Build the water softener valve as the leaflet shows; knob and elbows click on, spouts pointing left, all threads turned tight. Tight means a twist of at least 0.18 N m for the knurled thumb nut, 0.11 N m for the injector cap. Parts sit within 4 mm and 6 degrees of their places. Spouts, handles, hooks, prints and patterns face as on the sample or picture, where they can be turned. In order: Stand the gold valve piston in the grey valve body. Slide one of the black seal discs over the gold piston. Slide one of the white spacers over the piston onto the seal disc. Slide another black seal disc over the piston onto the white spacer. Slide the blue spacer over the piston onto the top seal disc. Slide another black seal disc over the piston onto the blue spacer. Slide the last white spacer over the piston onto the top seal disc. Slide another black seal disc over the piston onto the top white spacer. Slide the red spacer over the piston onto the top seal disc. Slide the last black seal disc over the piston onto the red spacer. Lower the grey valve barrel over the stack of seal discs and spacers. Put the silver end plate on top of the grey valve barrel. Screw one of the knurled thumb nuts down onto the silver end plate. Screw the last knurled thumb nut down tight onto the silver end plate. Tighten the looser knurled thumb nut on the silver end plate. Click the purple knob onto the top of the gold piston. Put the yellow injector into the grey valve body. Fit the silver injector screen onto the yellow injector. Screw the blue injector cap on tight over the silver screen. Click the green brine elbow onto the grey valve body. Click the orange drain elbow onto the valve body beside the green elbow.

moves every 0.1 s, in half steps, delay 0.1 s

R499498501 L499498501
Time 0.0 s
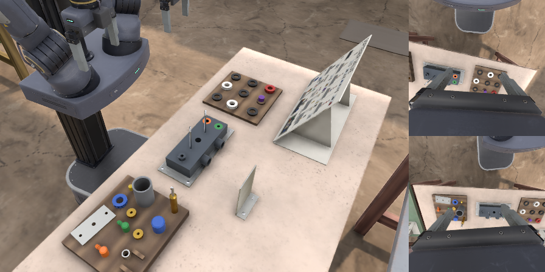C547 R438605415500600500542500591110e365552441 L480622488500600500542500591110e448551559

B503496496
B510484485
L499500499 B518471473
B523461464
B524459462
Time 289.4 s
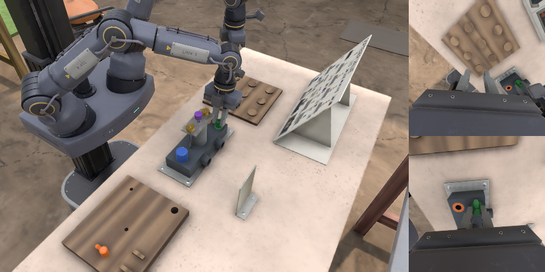C547 R514682435491598484585499447018e443605446 L526656488500600500522500402031e465579533

R497540499
hold
hold
hold
R494524499
R494514499
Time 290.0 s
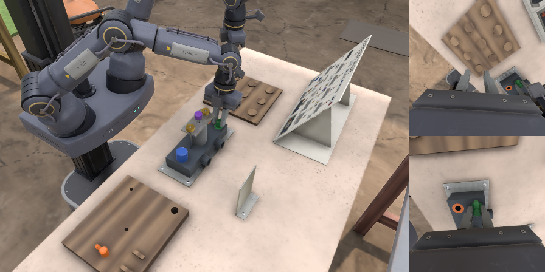C547 R514683435491598484585499447018e443605446 L526657488500600500522500402031e465579532

R494504499
R494496499
R494494499
hold
hold
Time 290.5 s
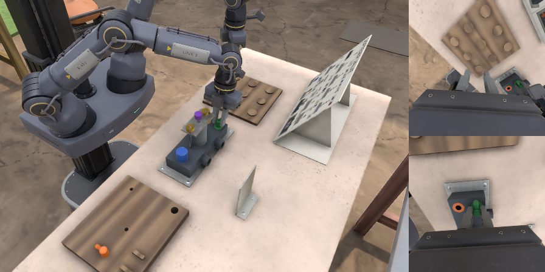C547 R514682435491598485585500447018e443605446 L526656488500600500522500402031e465579533

hold
R497500499
R497504499500500500510
hold
hold
hold
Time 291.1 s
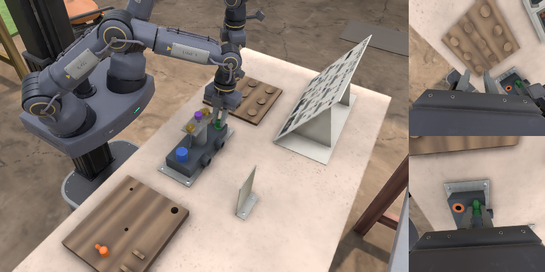C547 R514683435491598485585500447022e443605446 L526656488500600500522500402031e465579533

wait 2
R497496499
R497484499
R497472499503500498500
R498472501517500489500
R499478503529500481472
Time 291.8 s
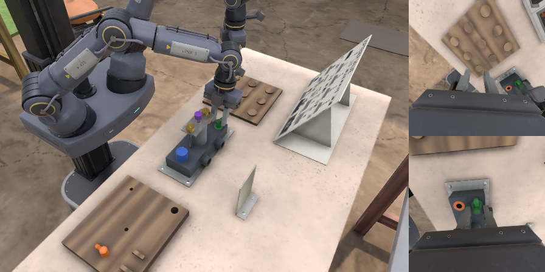C547 R514679435492599487585500447028e441602443 L526656488500600500522500402031e465579533

R498486501522500486500
hold
R498500501502500499500
hold
hold
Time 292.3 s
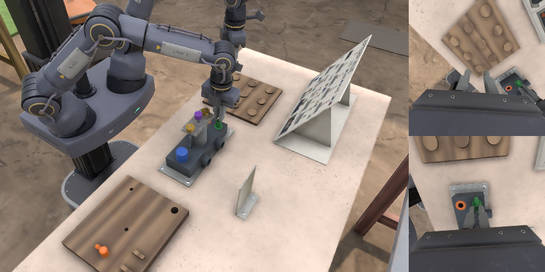C547 R514677436500600500585500447001e438598439 L526657488500600500522500402031e465579533

hold
R497506499
R497514499
R497522499
R497524499
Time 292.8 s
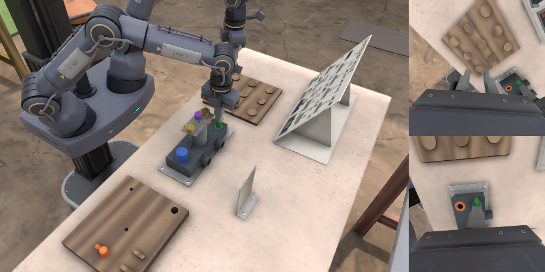C547 R514679436500600500585500447000e438599439 L526656488500600500522500402031e465579533

R497536499
R497544499
R497546499
R497542499
R497532499
R497518499
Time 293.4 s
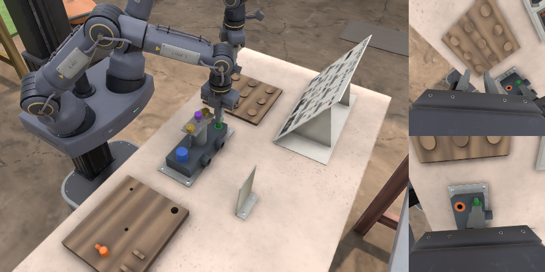C547 R514679436501600500585498447000e438599439 L526656488500600500522500402031e465579532

R497502499
R497488499501500502527
R497484499
hold
hold
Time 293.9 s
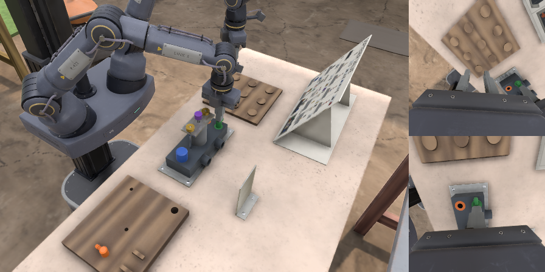C547 R514677436499600500585501447000e438599439 L526657488500600500522500402031e465579533

hold
hold
R497500499497500502500
R496508498482500509500
R496516498472500516500
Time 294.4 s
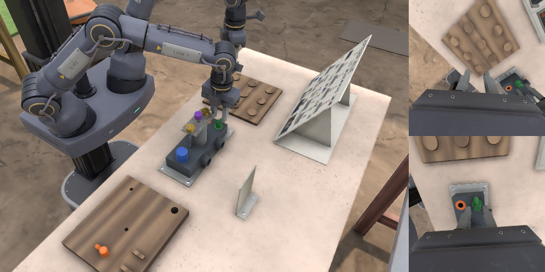C547 R514677436499600499585500447027e438599439 L526656488500600500522500402031e465579533

R497522499478500514500
R496524498492500505481
R496516498
hold
hold
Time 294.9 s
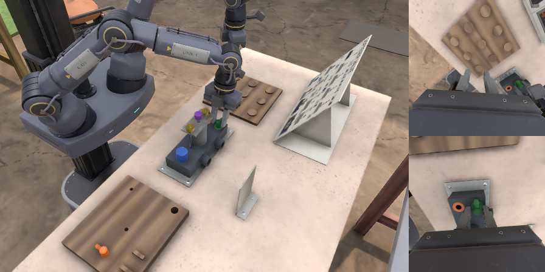C547 R514682435490598485585500447027e443605446 L526656488500600500522500402031e465579533

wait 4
R498496501
R498494501
hold
hold
R498494501500500500510
hold
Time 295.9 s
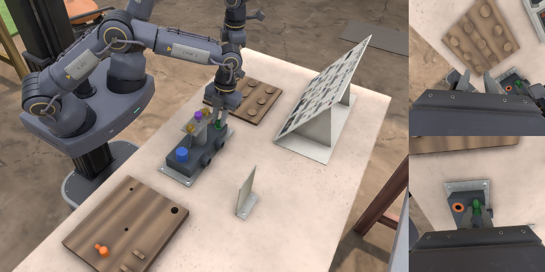C547 R514682435490598485585500447018e443605446 L526656488500600500522500402031e465579533

hold
hold
R496498498
R496500498
R496490498
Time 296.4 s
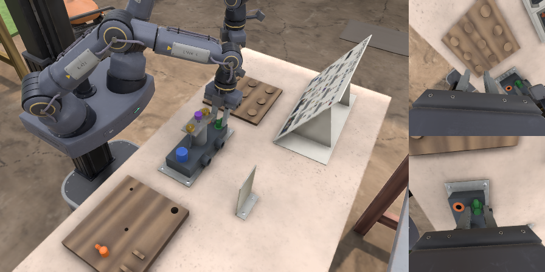C547 R514682435490598485585500447028e443605446 L526657488500600500522500402031e465579533

R496474500
R497446499
R497420499
R497404495
R495398489
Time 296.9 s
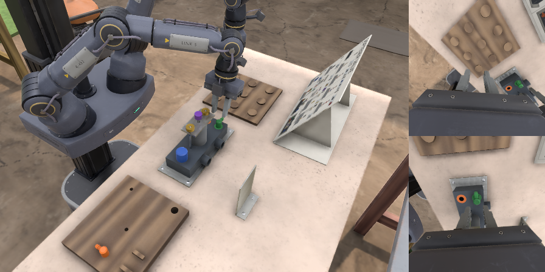C547 R514669435490598485585500447028e442603445 L526657488500600500522500402031e465579533

R496418464500492500500
R495452429500478500500
R488484405500470500506
R477504395500470500500
R463516402500468500500
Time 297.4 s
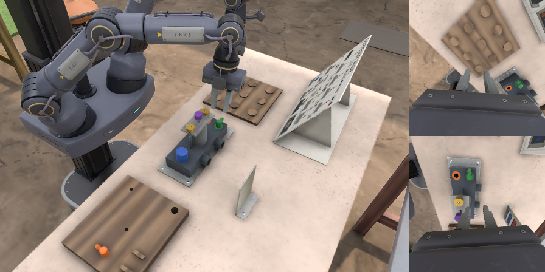C547 R512655417493598484593500463028e437598435 L526657488500600500522500402031e465579533

R448518412500460500500
R438518419499458498500
R433518419499462498500
R433518422500464500500
R431518423500466500500
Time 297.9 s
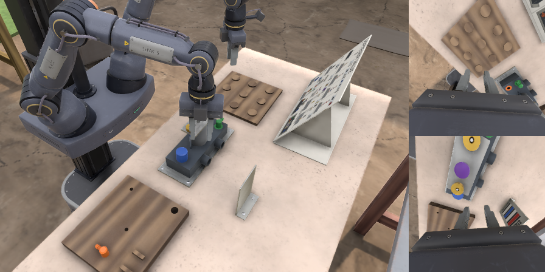C547 R496660394500598483600500499034e422586423 L526656488500600500522500402031e465579533

R430518421500466500500
R430518421500466500500
R432518420500466500500
R433518422498466501500
R432516425498466501500
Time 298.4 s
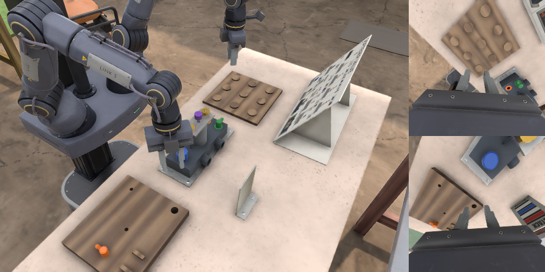C547 R480665374505599484596500528034e409582414 L526656488500600500522500402031e465579533

R430518421500464500500
R430518421500464500500
R433518422500466500500
R431518423500466500500
R431518423500464500500
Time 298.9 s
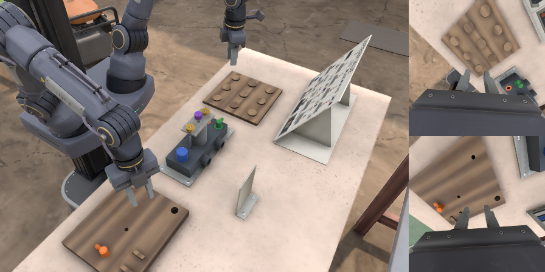C547 R460671351511598486580500560034e395582402 L526656487500600500522500402031e465579533

R431518423498464501500
R436516427498466501500
R440516434500470500500
R449514443500472500500
R465514461500480500500
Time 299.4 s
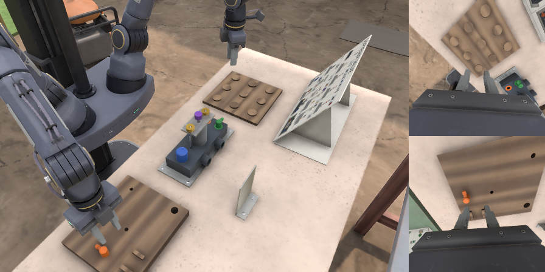C547 R444676333514599490561500579034e390585395 L526656487500600500522500402031e465579533

R481518481
R492516495
R497506499
hold
hold
hold
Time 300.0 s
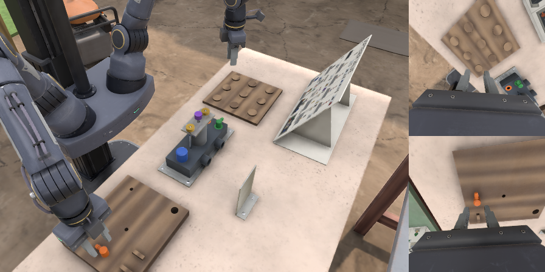C547 R441679329514599491556500583034e389588391 L526656487500600500522500402031e465579533

hold
hold
R500498504
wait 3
R498510501500498500500
R498524501500496500500
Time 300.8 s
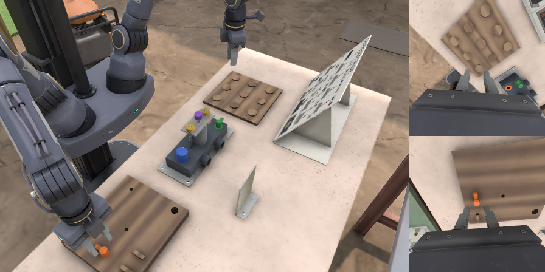C547 R441679329514599491556500583034e389588391 L526656487500600500522500402031e465579533

R498532501
R498532501499498498500
R498528501
R498520501
R498510501
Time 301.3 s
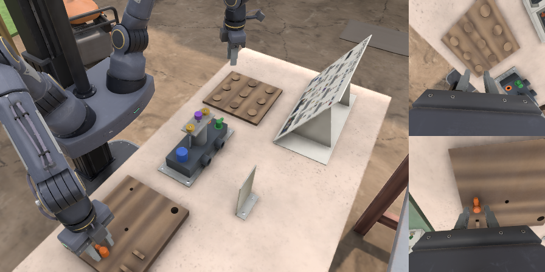C547 R441687329515598491554500584034e390590389 L526656487500600500522500402031e465579533

hold
hold
R498498501500500500474
hold
hold
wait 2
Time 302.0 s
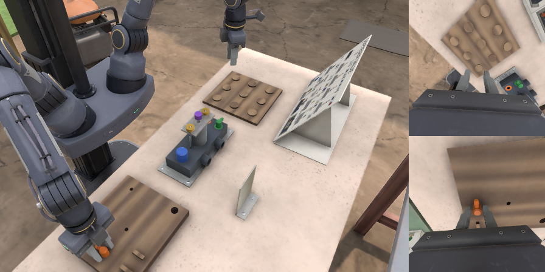C547 R441688329515598491554500584019e391590388 L526656487500600500522500402031e465579533

hold
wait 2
R499480503
R500462504
R506450517498506501500
R513450535500512500500
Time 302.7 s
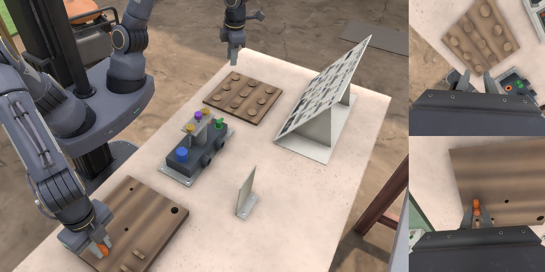C547 R441684329515598491554500584018e390589390 L526656487500600500522500402031e465579533

R526456562500522500500
R536468584500530500500
R539472594500534500500
R541470597500536500500
R540472595501536502500
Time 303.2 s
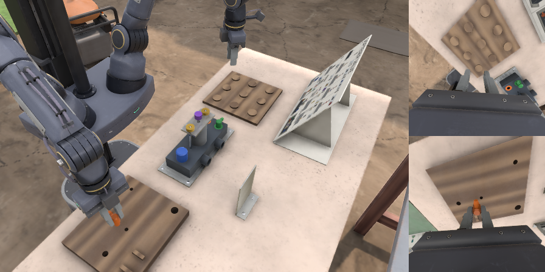C547 R449673349512598487573500568018e388580403 L526656487500600500522500402031e465579533

R540472595501536502500
R541472597502536499500
R541472600502536499500
R540472598500536500500
R540472595500536500500
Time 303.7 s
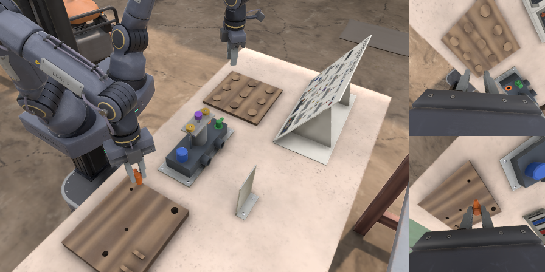C547 R460667373507598484590500543018e390577411 L526656487500600500522500402031e465579533

R540472595502536499500
R540472598502538499500
R539474596500536500500
R539472596500536500500
R540472595500536500500
